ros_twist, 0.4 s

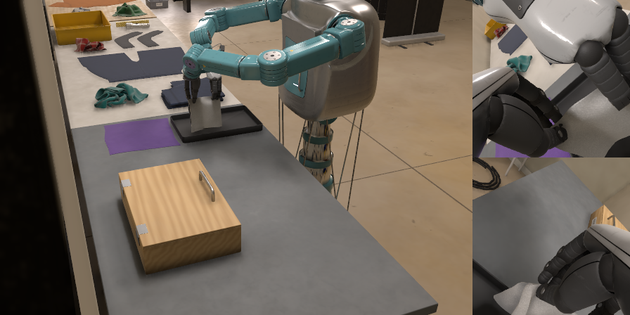R 441 -28 1014, 0 1 -100, 0 100 1, 0, tips 15 41 123, 21 56 125, 4 55 124. L 527 -26 1012, 0 -1 -100, -1 100 -1, 0, tips 16 -40 123, 22 -56 125, 4 -55 124. Base. Camera 981 1677 1736, -30 -82 -48, -94 34 0

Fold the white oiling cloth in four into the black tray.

right_twist: {linear: {x: 0.000, y: 0.000, z: 0.000}, angular: {x: 0.00, y: 0.00, z: 0.00}}
right_gripper: {position: 0.000}
right_thumb: {thumb_x: 0.000, thumb_y: 0.000, thumb_z: 0.000}
right_index: {index_x: 0.000, index_y: 0.000, index_z: 0.000}
right_middle: {middle_x: 0.000, middle_y: 0.000, middle_z: 0.000}
left_twist: {linear: {x: 0.000, y: 0.000, z: 0.000}, angular: {x: 0.00, y: 0.00, z: 0.00}}
left_gripper: {position: 0.000}
left_thumb: {thumb_x: 0.000, thumb_y: 0.000, thumb_z: 0.000}
left_index: {index_x: 0.000, index_y: 0.000, index_z: 0.000}
left_middle: {middle_x: 0.000, middle_y: 0.000, middle_z: 0.000}
cmd_vel: {linear: {x: 0.020, y: -0.251}, angular: {z: 0.003}}
